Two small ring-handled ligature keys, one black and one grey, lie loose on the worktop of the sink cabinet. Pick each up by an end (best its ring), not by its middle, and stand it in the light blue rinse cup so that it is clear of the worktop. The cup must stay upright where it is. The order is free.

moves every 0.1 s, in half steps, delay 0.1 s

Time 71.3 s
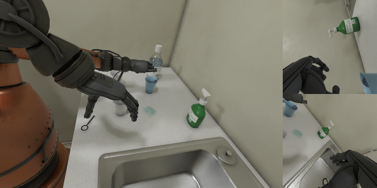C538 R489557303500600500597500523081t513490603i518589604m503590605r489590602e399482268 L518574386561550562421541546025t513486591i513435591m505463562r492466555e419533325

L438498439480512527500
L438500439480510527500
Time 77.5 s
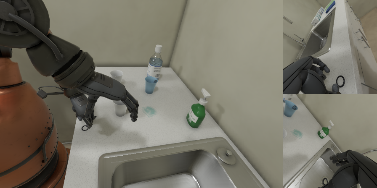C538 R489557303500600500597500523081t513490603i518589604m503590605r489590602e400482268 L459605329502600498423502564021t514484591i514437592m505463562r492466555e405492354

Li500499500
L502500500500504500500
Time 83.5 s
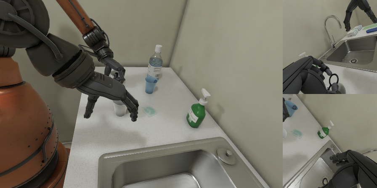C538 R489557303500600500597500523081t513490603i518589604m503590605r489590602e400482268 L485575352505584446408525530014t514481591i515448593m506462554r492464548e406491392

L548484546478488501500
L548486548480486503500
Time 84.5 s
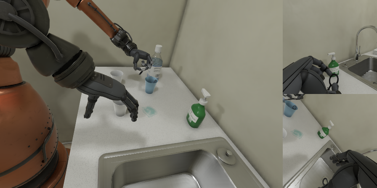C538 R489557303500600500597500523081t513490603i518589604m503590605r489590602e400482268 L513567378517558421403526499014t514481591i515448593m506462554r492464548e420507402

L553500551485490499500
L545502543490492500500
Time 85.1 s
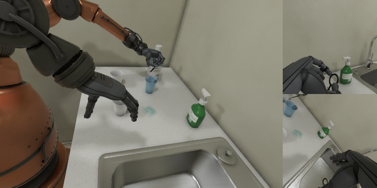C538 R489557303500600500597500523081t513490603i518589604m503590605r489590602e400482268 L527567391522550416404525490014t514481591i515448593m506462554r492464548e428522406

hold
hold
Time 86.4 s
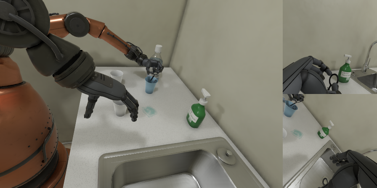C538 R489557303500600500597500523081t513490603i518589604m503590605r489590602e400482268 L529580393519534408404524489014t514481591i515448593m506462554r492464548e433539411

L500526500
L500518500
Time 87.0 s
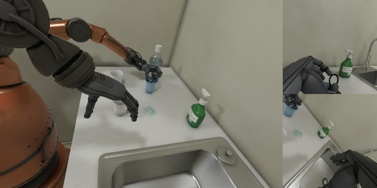C538 R489557303500600500597500523081t513490603i518589604m503590605r489590602e400482268 L529586393519534408404524489014t514482591i515449592m506462554r492464548e434544411

Lt500499500i500501500
Lt500502500i500498500
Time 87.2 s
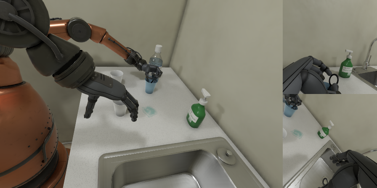C538 R489557303500600500597500523081t513490603i518589604m503590605r489590602e400482268 L529586393519534408404524489014t514482591i515449592m506462554r492464548e434543411

Lt499505501i499495500
Lt499509500i498486499m500501502r500501502
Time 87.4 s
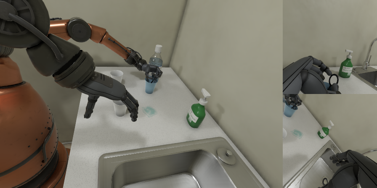C538 R489557303500600500597500523081t513490603i518589604m503590605r489590602e400482268 L529586393519534408404524489015t514483591i515448592m506462554r492464548e434543411

L498500500t500504499m500501504r500501504
Lt500499499i499493499m500501506r500501504
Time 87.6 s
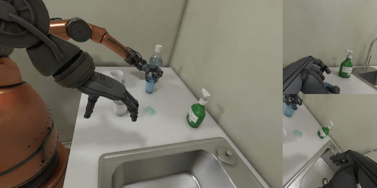C538 R489557303500600500597500523081t513490603i518589604m503590605r489590602e400482268 L529586393519534408404524489025t513488591i514439592m506463556r492465550e434543411

Lr500501504
L500492500t500498500m500500503r500501503
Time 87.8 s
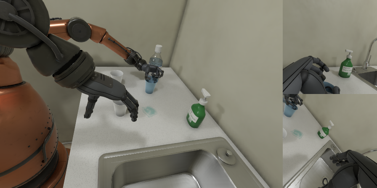C538 R489557303500600500597500523081t513490603i518589604m503590605r489590602e400482268 L529587393519534408404524489025t513487591i513435591m506464559r492466552e434543411

L498480500m500500502
L493462504504500501500r500500501
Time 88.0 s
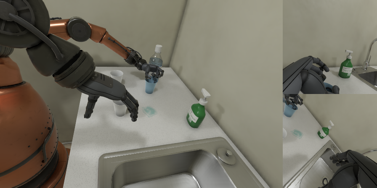C538 R489557303500600500597500523081t513490603i518589604m503590605r489590602e400482268 L529585394519534408404525489024t513486591i513436591m506464561r492466555e433542411

L483444508511498504500r500500501
L476434512520498506500
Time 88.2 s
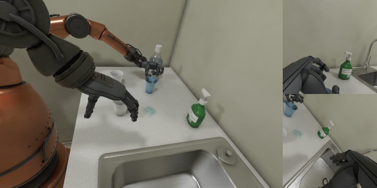C538 R489557303500600500597500523081t513490603i518589604m503590605r489590602e400482268 L528581394519536409404524489024t513486591i513436591m506464562r492466555e433539411

L473440515527498508500
L473448515531496511500
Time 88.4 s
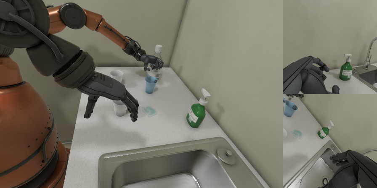C538 R489557303500600500597500523081t513490603i518589604m503590605r489590602e400482268 L525574396519544412403523490024t513486591i513436591m506464562r492466555e430530410

L472456513533496511500
L472460513533496511500
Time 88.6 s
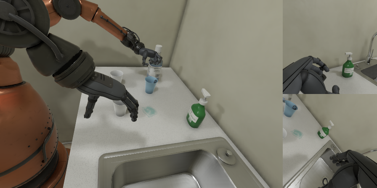C538 R489557303500600500597500523081t513490603i518589604m503590605r489590602e400482268 L521568398519558420402520491024t513486591i513436591m506464562r492466555e425517407

L473464515533496511500
L476466512533496511500
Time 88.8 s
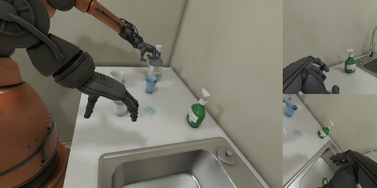C538 R489557303500600500597500523081t513490603i518589604m503590605r489590602e400482268 L519565399518565426402517492024t513486591i513436591m506464562r492466555e423513406

L478468511533496511500
L480468509533498511500
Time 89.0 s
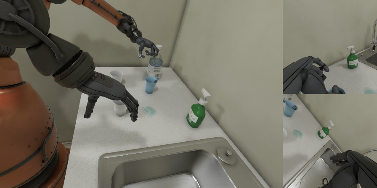C538 R489557303500600500597500523081t513490603i518589604m503590605r489590602e400482268 L516562401516577438401514492024t513486591i513436591m506464562r492466555e419505401

L481470507531498509500
L487476505525496509500
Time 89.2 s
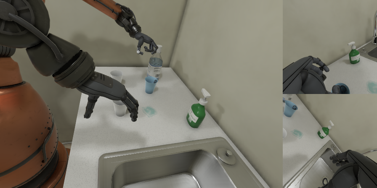C538 R489557303500600500597500523081t513490603i518589604m503590605r489590602e400482268 L514558402514584447401512493024t513486591i513436591m506464562r492466555e417501397

L495482503516498507500
L498488500509500502500
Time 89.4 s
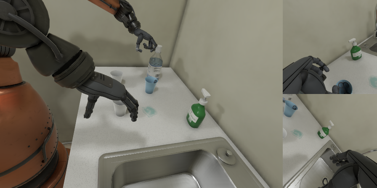C538 R489557303500600500597500523081t513490603i518589604m503590605r489590602e400482268 L513557403512587452401510492024t513486591i513436591m506464562r492466555e416500396

hold
hold
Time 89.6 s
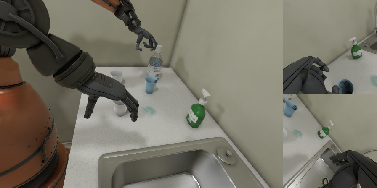C538 R489557303500600500597500523081t513490603i518589604m503590605r489590602e400482268 L513556403512588454401510493024t513486591i513436591m506464562r492466555e415499394

hold
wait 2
L500502500
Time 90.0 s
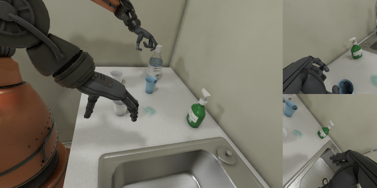C538 R489557303500600500597500523081t513490603i518589604m503590605r489590602e400482268 L513556403512588454401510493024t513486591i513436591m506464562r492466555e416499394

hold
hold
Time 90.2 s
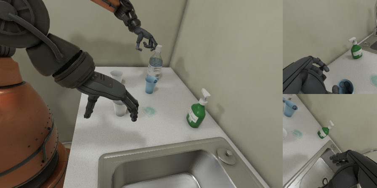C538 R489557303500600500597500523081t513490603i518589604m503590605r489590602e400482268 L513556403512588454401510493024t513486591i513436591m506464562r492466555e416499394

hold
hold
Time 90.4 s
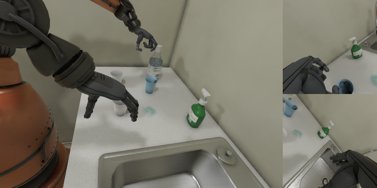C538 R489557303500600500597500523081t513490603i518589604m503590605r489590602e400482268 L513557403512588454401510493024t513486591i513436591m506464562r492466556e416499394

hold
hold
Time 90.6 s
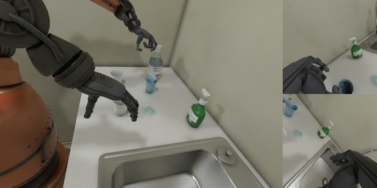C538 R489557303500600500597500523081t513490603i518589604m503590605r489590602e400482268 L513557403512588454401510493024t513486591i513436591m506464562r492466555e416499394

hold
hold
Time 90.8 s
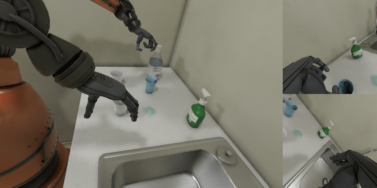C538 R489557303500600500597500523081t513490603i518589604m503590605r489590602e400482268 L513557403512588454401510493024t513486591i513436591m506464562r492466555e416499394

hold
hold
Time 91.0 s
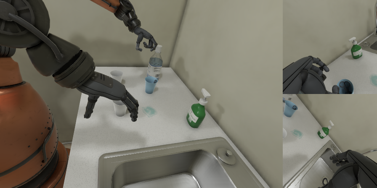C538 R489557303500600500597500523081t513490603i518589604m503590605r489590602e400482268 L513556403512588454401510493024t513486591i513436591m506464562r492466555e416499394

done
